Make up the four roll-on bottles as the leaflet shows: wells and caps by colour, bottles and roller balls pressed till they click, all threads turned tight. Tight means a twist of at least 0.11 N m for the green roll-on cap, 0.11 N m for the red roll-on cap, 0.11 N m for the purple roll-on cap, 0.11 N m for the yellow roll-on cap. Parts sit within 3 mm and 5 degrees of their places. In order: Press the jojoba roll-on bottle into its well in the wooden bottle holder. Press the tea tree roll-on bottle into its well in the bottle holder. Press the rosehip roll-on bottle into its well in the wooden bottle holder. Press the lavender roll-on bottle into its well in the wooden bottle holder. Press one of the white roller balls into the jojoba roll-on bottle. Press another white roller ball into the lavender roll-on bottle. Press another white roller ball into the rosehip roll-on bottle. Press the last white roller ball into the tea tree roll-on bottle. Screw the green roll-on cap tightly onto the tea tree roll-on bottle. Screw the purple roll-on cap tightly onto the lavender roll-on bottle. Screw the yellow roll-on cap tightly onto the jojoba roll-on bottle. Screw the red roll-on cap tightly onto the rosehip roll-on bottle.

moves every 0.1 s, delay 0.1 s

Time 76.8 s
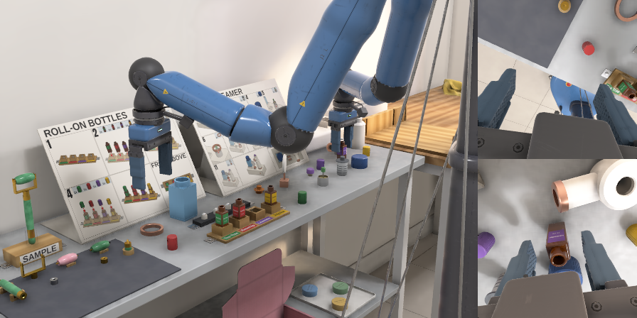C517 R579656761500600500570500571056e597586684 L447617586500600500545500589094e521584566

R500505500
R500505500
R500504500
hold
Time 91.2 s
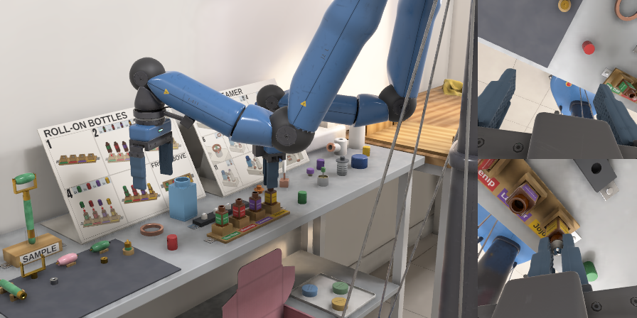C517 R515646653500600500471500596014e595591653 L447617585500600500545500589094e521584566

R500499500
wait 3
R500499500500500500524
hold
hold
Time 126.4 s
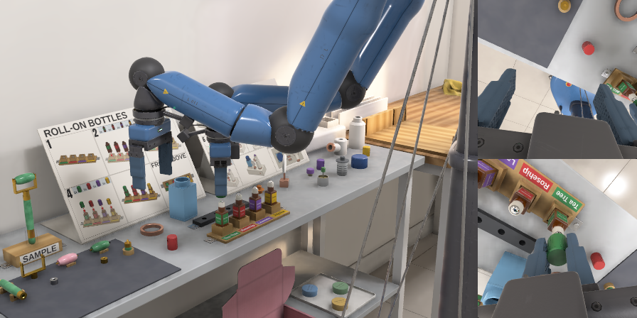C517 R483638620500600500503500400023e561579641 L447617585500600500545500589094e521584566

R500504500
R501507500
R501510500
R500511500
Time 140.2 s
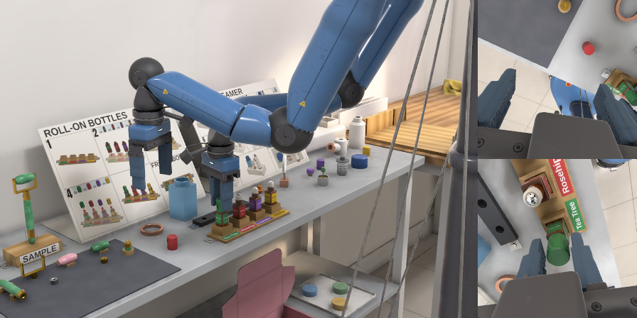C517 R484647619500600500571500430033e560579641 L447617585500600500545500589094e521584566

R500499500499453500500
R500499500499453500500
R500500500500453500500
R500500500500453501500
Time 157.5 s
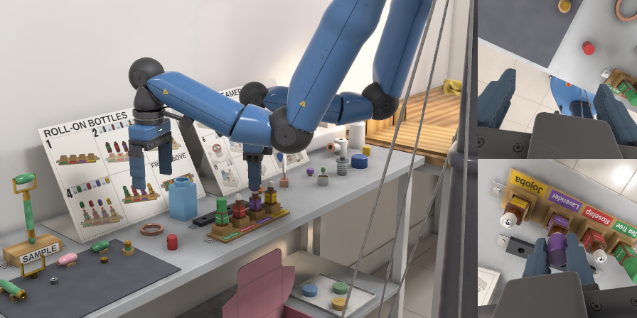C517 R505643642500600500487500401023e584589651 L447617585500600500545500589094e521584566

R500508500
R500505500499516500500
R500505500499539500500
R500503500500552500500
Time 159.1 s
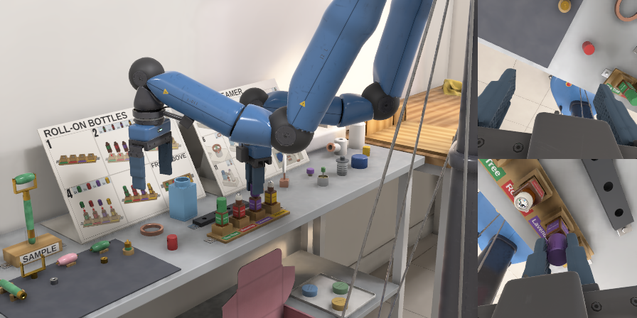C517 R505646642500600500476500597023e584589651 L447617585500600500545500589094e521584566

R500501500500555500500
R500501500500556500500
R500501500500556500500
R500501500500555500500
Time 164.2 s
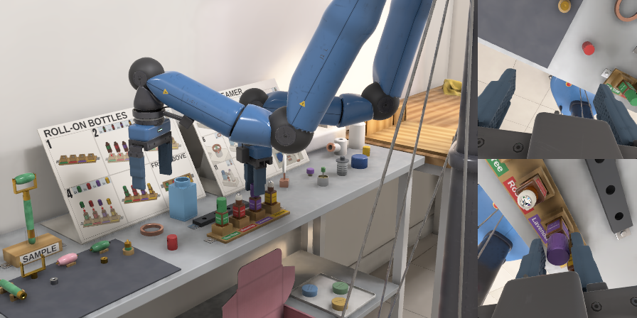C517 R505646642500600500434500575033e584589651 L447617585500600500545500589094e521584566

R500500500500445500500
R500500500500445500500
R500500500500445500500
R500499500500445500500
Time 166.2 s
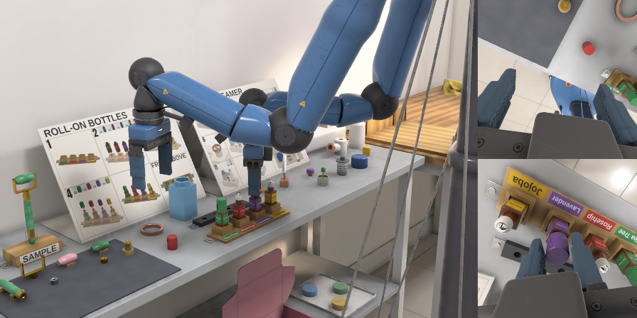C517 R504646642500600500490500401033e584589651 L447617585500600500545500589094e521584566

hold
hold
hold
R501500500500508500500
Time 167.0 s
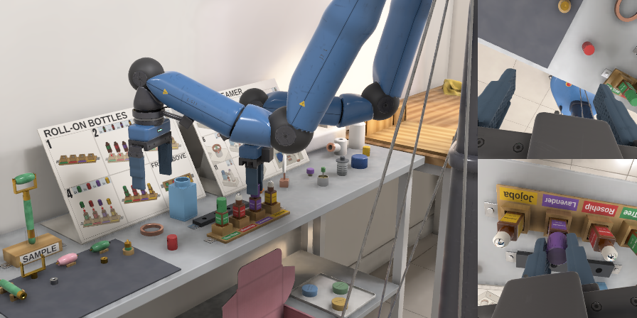C517 R504646642500600500443500418023e584589651 L447617586500600500545500589094e521584566

R501500499500555500500
R501500499500555500500
R500500499500556500500
R500500499500556500500
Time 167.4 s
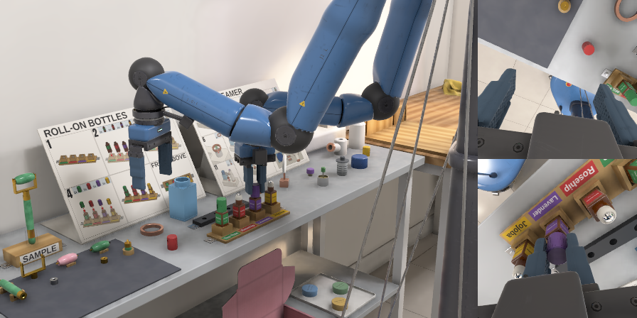C517 R505646642500600500401500487023e584589651 L447617586500600500545500589094e521584566

R500500499500555500500
R500500499500555500500
R500500499500556500500
R500500499500556500500
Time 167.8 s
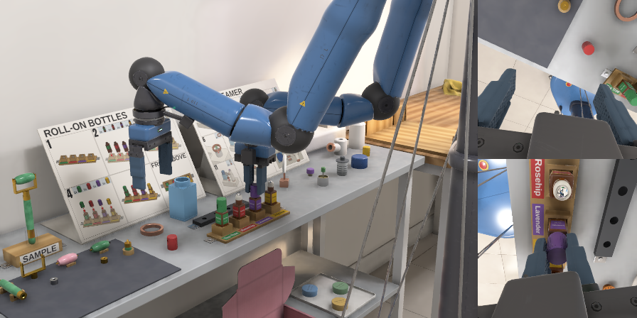C517 R505646642500600500424500565023e584589651 L447617586500600500545500589094e521584566

R500500500500555500500
R499501500500555500500
R499501500500555500500
R499501500500556500500
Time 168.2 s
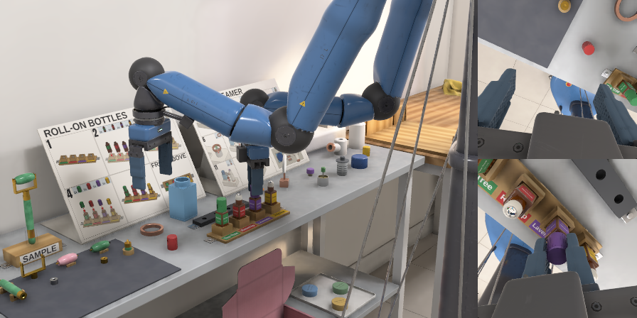C517 R505646642500600500498500600023e584589651 L447617585500600500545500589094e521584566

R499501500500556500500
R499501500500555500500
R499501500500555500500
R499501501500556500500
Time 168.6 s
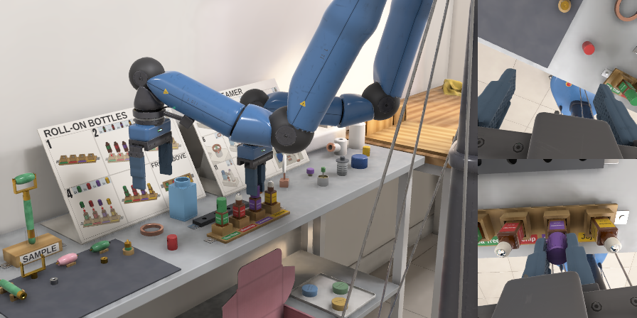C517 R505647642500600500573500569023e584589651 L447617585500600500545500589094e521584566

R500501501500556500500
R500501501500555500500
R500501501500555500500
R500501501500556500500
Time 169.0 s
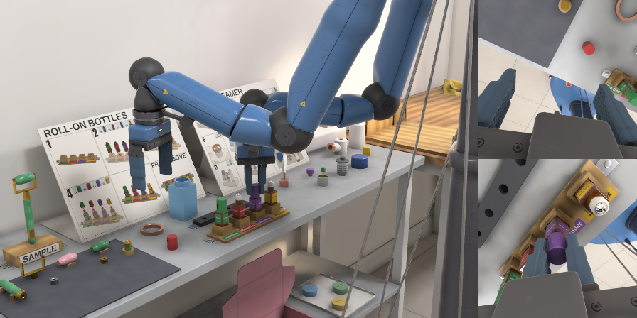C517 R505647642500600500600500492023e584589651 L447617585500600500545500589094e521584566

R500501501500556500500
R500501501500553500500
R501501501500547500500
R501501501500538500500
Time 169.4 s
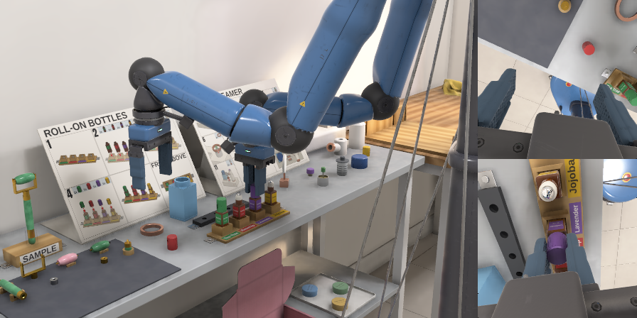C517 R504647642500600500563500422023e584589651 L447617585500600500545500589094e521584566

R501501500500527500500
R501501500500517500500
hold
hold
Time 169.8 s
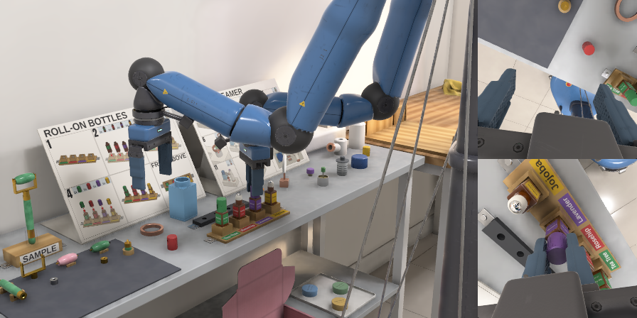C517 R504647642500600500532500405023e584589651 L447617585500600500545500589094e521584566

R501501500500500500510
hold
hold
hold
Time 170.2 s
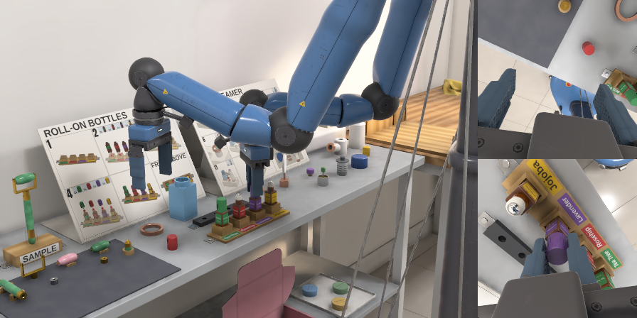C517 R505647642500600500531500405033e584589651 L447617585500600500545500589094e521584566

R500500500500498500500
R500499500500480500500
R500498500500458500500
R500499500500446500500
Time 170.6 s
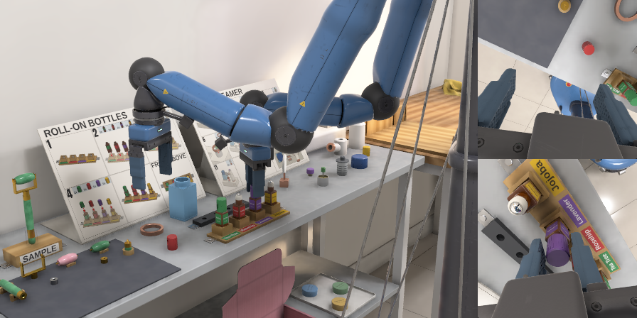C517 R505647642500600500551500414033e584589651 L447617585500600500545500589094e521584566

R500500500500444500500
R500500500500443500500
R500499500500443500500
R500499500500443500500
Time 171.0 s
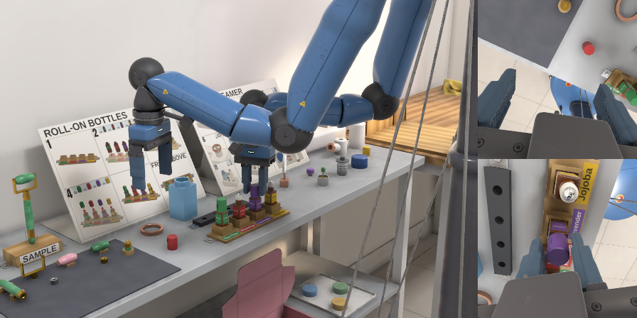C517 R505647642500600500598500481033e584589651 L447617585500600500545500589094e521584566

R500500500500443500500
R500500500500443500500
R501500500500443500500
R501500500500443500500
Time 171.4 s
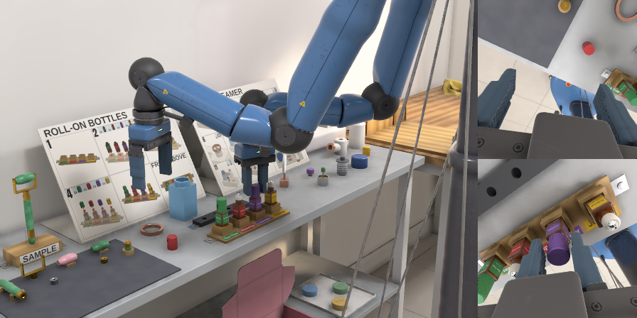C517 R505647642500600500578500562033e584589651 L447617585500600500545500589094e521584566

R500500500500445500500
R500499500500463500500
R500499500500485500500
hold
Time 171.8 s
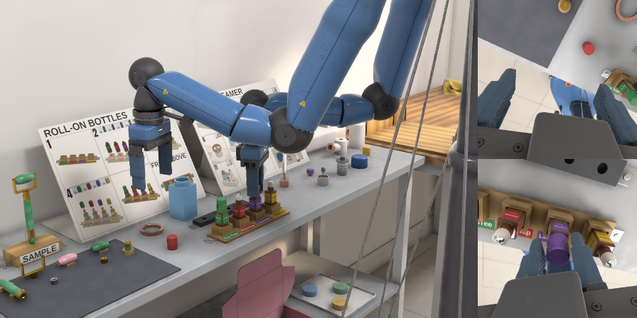C517 R505647642500600500525500597033e584589651 L447617585500600500545500589094e521584566

hold
R500500500500500500467
hold
hold
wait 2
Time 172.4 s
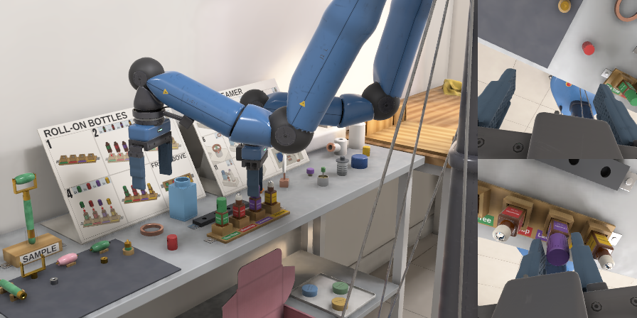C517 R505647642500600500524500597023e584589651 L447617585500600500545500589094e521584566

hold
R500500500500502500500
R500500500500520500500
R500500500500542500500
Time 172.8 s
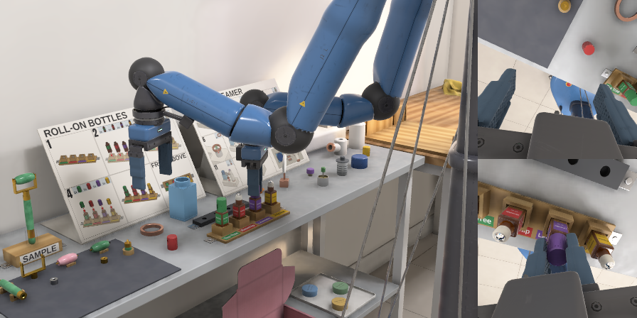C517 R505647642500600500535500594023e584589651 L447617585500600500545500589094e521584566

R500500500500554500500
R500500500500556500500
R500500500500557500500
R500500500500558500500
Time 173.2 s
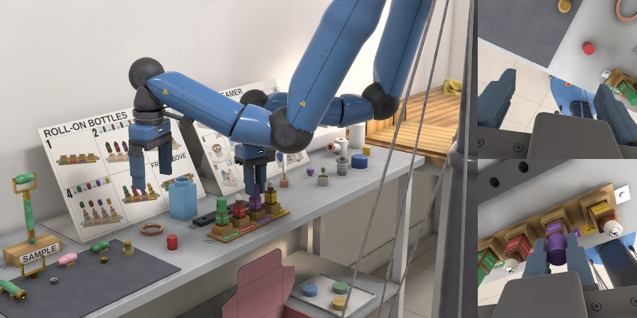C517 R505647642500600500593500537023e584589651 L447617585500600500545500589094e521584566

R500500500500558500500
R500500500500558500500
R500500500500559500500
R500500500500558500500
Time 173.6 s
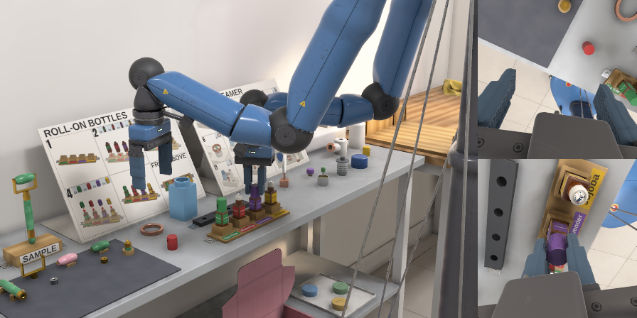C517 R505647642500600500589500454024e584589651 L447617585500600500545500589094e521584566

R500500500500552500500
R500500500500545500500
R500501500500534500500
R500501500500524500500
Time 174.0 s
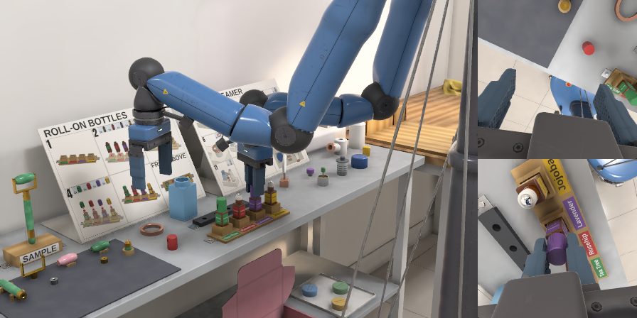C517 R505647642500600500542500409023e584589651 L447617585500600500545500589094e521584566

R501500500500513500500
hold
hold
hold
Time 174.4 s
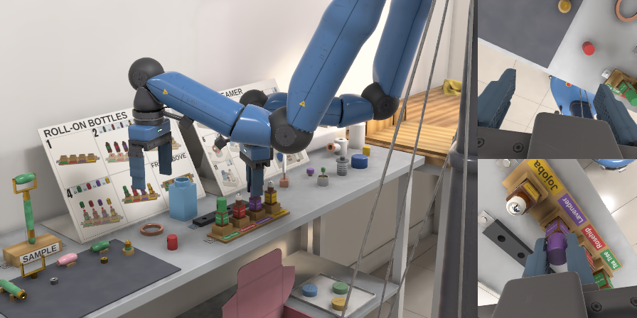C517 R505647642500600500533500405023e584589651 L447617585500600500545500589094e521584566

hold
R501500500500501500531
hold
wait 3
R500500500
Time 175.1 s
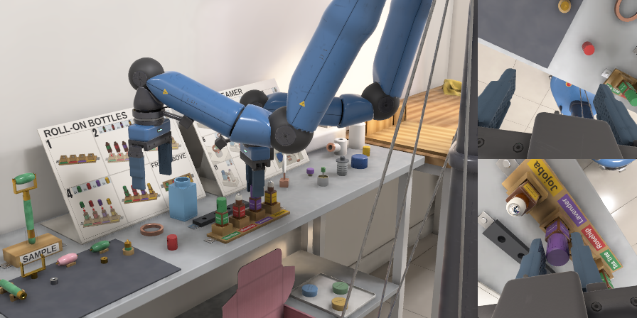C517 R505647642500600500532500405047e584589651 L447617585500600500545500589094e521584566

hold
R499494500
R500487500
R501482501
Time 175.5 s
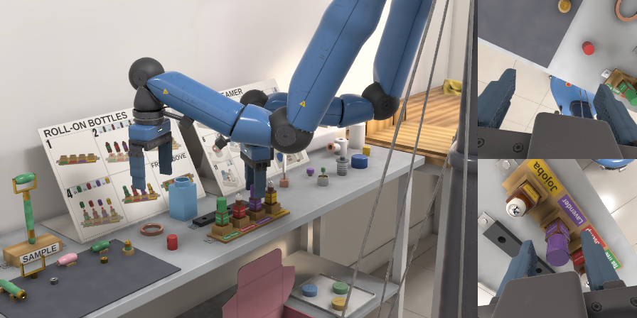C517 R505646642500600500532500405054e584589651 L447617585500600500545500589094e521584566

R502480502
R508480510500496500500
R516482521500492500500
R524483533500487500500
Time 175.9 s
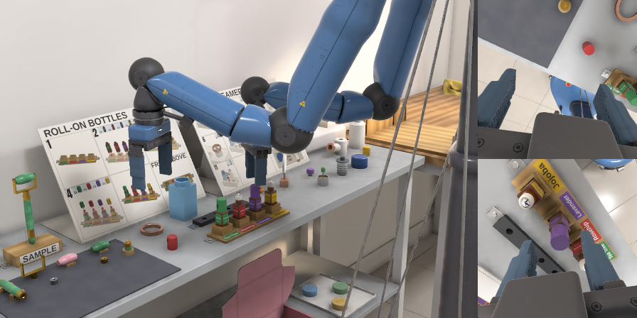C517 R507637645500600500536500407054e587590652 L447617585500600500545500589094e521584566

R530483541500483500500
R534485545500482500500
R534487547501481500500
R535492548501479499500
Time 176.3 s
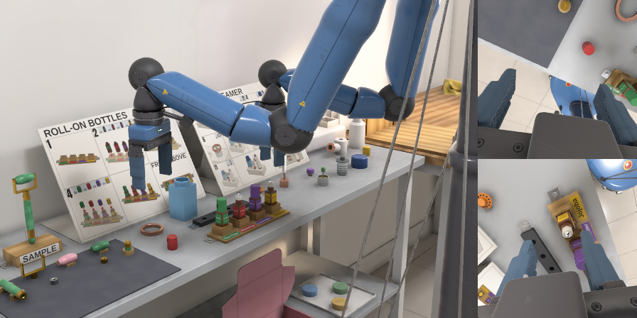C517 R520630663499600499557500418054e599591654 L447617586500600500545500589094e521584566

R535496548501478499500
R534501548501477500500
R535505548501476500500
R535509548501476499500
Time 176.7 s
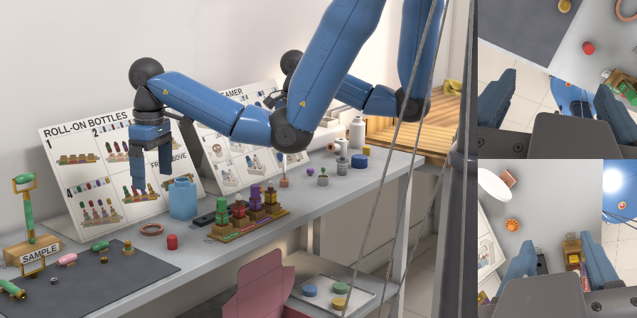C517 R535629684499600499581500442054e607591652 L447617585500600500545500589094e521584566

R535510549501476499500
R535509549501475500500
R534508549501475500500
R534505549501475499500
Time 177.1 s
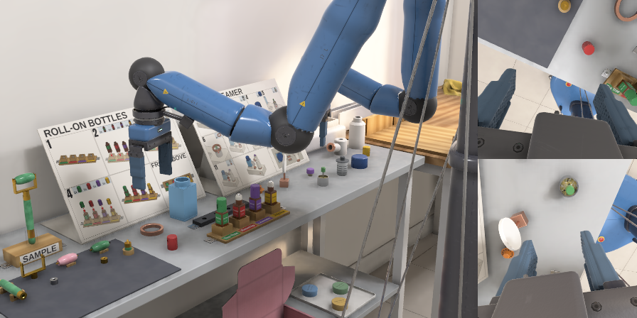C517 R551633705499600499597501475054e607591651 L447617585500600500545500589094e521584566

R535503550501475499500
R536502550501476499500
R535501550501476499500
R535503550501476500500
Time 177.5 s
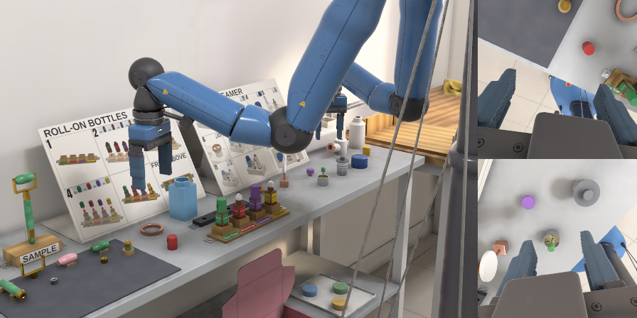C517 R566634726499600499599501512054e602591658 L447617585500600500545500589094e521584566

R535505549501477500500
R535508549501478499500
R535511549501478499500
R534515548501479499500
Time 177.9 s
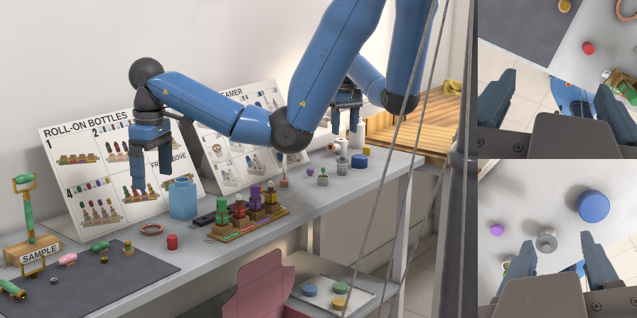C517 R581637747499600499589501545054e601589672 L447617585500600500545500589094e521584566

R534518547501480499500
R533522546501481499500
R530525543501482500500
R525526535501485500500
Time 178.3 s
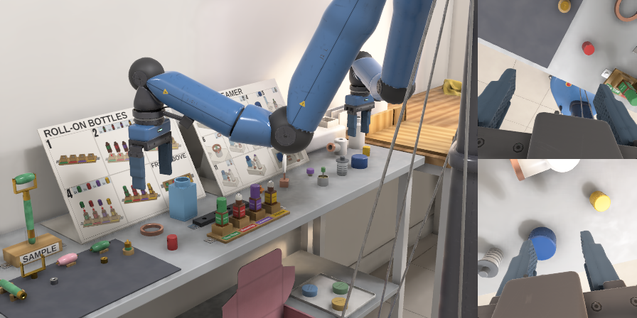C517 R596646767500600500572501569054e603584689 L447617585500600500545500589094e521584566

R519525526501489499500
R511520516501493499500
R504513508
R501507503500499500500
